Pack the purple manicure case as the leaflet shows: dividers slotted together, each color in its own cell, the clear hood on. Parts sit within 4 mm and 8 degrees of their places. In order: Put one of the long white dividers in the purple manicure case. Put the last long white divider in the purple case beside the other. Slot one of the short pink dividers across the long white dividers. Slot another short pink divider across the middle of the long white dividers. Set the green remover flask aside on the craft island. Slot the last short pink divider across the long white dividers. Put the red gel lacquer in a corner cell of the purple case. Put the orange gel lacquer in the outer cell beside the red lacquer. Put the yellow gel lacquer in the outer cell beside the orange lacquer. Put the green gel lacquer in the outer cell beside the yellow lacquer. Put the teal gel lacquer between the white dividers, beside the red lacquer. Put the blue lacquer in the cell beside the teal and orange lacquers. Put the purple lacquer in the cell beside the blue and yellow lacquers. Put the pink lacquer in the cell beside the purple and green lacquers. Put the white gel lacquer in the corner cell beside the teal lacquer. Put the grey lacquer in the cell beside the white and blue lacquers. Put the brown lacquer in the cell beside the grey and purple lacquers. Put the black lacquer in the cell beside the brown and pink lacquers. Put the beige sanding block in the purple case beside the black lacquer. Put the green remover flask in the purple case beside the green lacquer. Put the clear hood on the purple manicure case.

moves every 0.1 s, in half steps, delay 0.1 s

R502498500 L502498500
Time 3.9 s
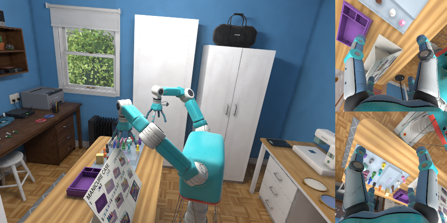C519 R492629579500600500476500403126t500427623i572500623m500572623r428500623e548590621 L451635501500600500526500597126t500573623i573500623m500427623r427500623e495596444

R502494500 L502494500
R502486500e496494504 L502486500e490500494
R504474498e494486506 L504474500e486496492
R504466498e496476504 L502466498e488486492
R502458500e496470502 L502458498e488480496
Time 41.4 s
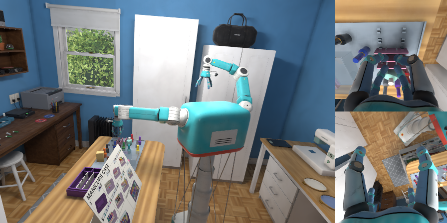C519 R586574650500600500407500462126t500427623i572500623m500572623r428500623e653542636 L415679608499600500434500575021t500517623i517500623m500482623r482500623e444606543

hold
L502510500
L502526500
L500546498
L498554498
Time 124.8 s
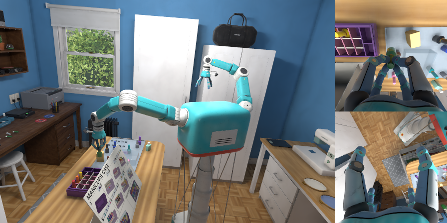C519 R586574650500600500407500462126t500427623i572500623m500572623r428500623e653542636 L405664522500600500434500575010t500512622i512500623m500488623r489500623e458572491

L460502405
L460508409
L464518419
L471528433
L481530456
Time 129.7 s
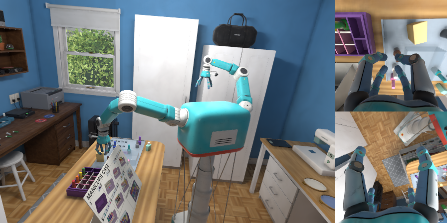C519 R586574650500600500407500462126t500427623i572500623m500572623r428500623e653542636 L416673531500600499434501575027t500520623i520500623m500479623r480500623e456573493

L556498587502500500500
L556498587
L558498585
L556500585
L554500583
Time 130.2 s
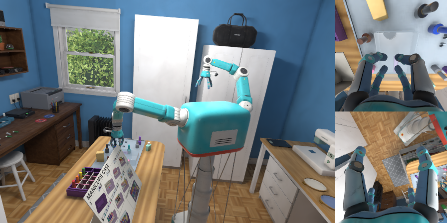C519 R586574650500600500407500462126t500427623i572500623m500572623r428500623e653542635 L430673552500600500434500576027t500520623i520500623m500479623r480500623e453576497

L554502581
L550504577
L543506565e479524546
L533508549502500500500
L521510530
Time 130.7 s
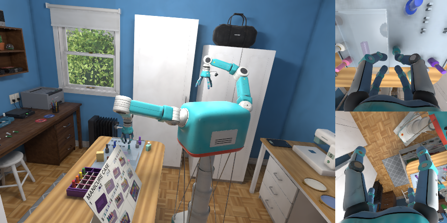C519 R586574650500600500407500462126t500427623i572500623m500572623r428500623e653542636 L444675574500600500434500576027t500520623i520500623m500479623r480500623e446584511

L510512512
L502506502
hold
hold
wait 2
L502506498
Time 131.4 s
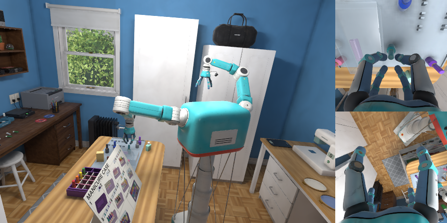C519 R586574650500600500407500462126t500427623i572500623m500572623r428500623e653542636 L445677576500600500434500576027t500520623i520500623m500479623r480500623e445586513

L502516500
L500526500
L500532498
L502528498
L502518498
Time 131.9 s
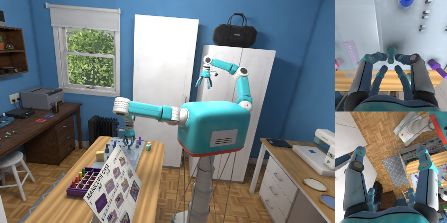C519 R586574650500600500407500462126t500427623i572500623m500572623r428500623e653542636 L445683576500600500434500575027t500520623i520500623m500479623r480500623e444588515

L500506498
L500500500
hold
hold
Lt500497500i496500500m500504500r504500500
Lt500496500i495500500r505500500
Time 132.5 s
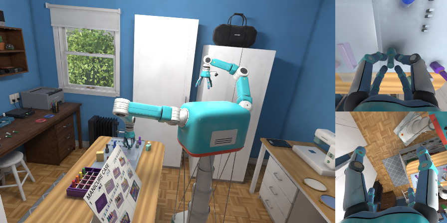C519 R586574650500600500407500462126t500427623i572500623m500572623r428500623e653542636 L445685576500600500434500575027t500520623i520500623m500480623r480500623e444590516

Lt500496500m500505500r505500500
Lt500496500i495500500m500505500r505500500
Lt500496500i495500500m500505500r505500500
Lt500496500i495500500m500505500r505500500
Lt500496500i495500500m500505500r506500500
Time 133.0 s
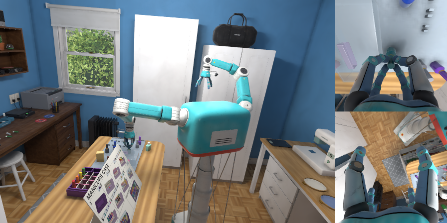C519 R586574650500600500407500462126t500427623i572500623m500572623r428500623e653542636 L445685576500600500434500575014t500514623i514500624m500486624r487500624e444590516

Lt500498499i496500498m500504498r504500498
Lt500494497i489500494m500510494r510500494
Lt500490494i483500490m500516490r516500490
L500496498t500490494i483500490r517500490
L500486498
L500470498
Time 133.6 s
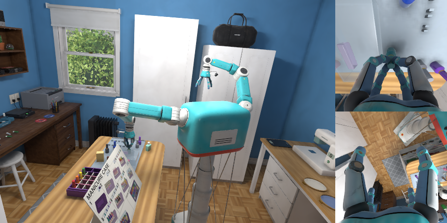C519 R586574650500600500407500462126t500427623i572500623m500572623r428500623e653542636 L445685576500600500434500575010t500512622i512500623m500488623r488500623e444590516

L500446498
L498426494
L493422476
L483428454
L472450429
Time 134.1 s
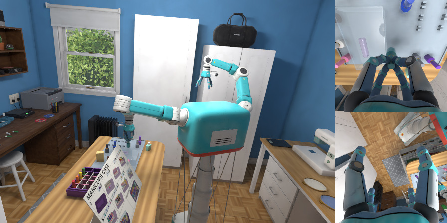C519 R586574650500600499407500462126t500427623i572500623m500572623r428500623e653542636 L444669572500600500434500576010t500512622i512500623m500488623r488500623e447583509

L464472409
L460488399
L460496397e541472445
L460498399e541478447
L458498399
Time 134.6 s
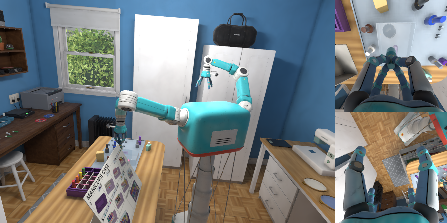C519 R586574650500600500407500462126t500427623i572500623m500572623r428500623e653542636 L433664547500600500434500576010t500512622i512500623m500488623r488500623e457572492

L458496397
L460496397
L460498399
L460498399
L458496397
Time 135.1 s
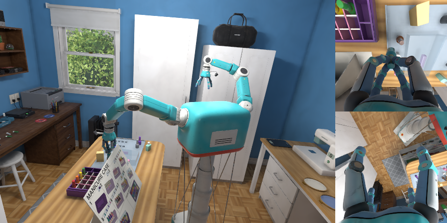C519 R586574650500600500407500462126t500427623i572500623m500572623r428500623e653542636 L421664517500600500434499575010t500512622i512500623m500488623r488500623e468567482

L458496399
L460498399e506514484
L460498399
L460498401
L462502401
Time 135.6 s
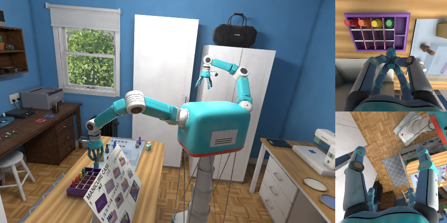C519 R586574650500600500407500462126t500427623i572500623m500572623r428500623e653542636 L409664489499600500434499575010t500512622i512500623m500488623r488500623e469570478

L464506405500500498500
L466510415
L477510442
L487508472
L496508486
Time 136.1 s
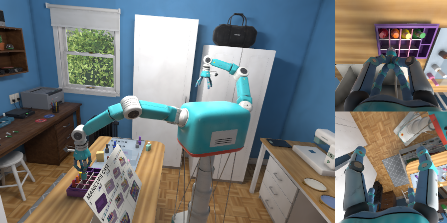C519 R586574650500600500407500462126t500427623i572500623m500572623r428500623e653542636 L401667471500600501434500575010t500512622i512500623m500488623r488500623e464576480

L496508488
L494506488
L494500488e490504510
L494494490500502500500e477492533
L494502488e463492555
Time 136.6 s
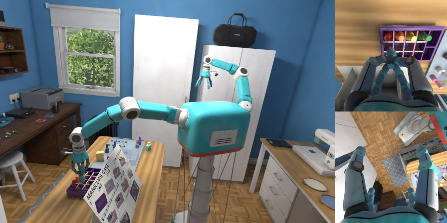C519 R586574650500600500407500462126t500427623i572500623m500572623r428500623e653542636 L400668468500600500435500576010t500512622i512500623m500488623r488500623e460578484

L496516488500500502500e463504551
L498524492
L500518496
hold
hold
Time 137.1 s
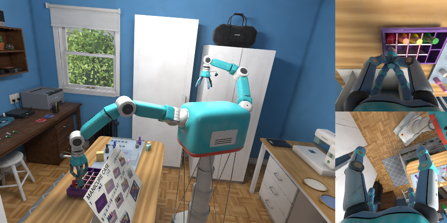C519 R586574650500600500407500462126t500427623i572500623m500572623r428500623e653542636 L399673466500600500435499576010t500512622i512500623m500488623r488500623e454579492

hold
hold
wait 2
L500506498
L498514498
L498518500
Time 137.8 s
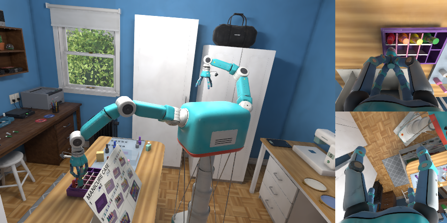C519 R586574650500600500407500462126t500427623i572500623m500572623r428500623e653542636 L399674466499600500435499576010t500512622i512500623m500488623r488500623e454580493

L500522498
L500530498
L500538500
L500534500
L500522498
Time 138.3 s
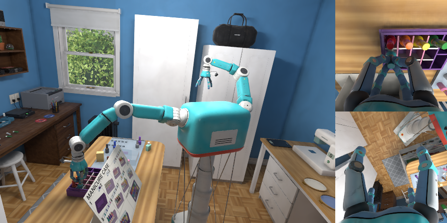C519 R586574650500600500407500462126t500427623i572500623m500572623r428500623e653542636 L399682466500600500435499576010t500512622i512500623m500488623r488500623e449587498

L500510500e498510498
hold
hold
hold
hold
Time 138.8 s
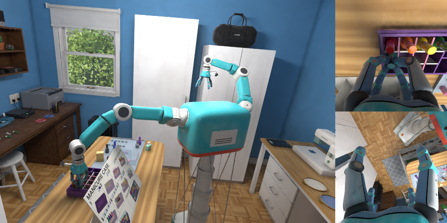C519 R586574650500600500407500462126t500427623i572500623m500572623r428500623e653542636 L399685466500600500434499576010t500512622i512500623m500488623r488500623e448590499

hold
L502496498t500495498i491500496m500507497r509500496
L500494498t500499500i499500500m500501500r501500500
L500494500t500502500i501500500m500499500r499500500
L500494500t500503499i503500499m500498499r497500499
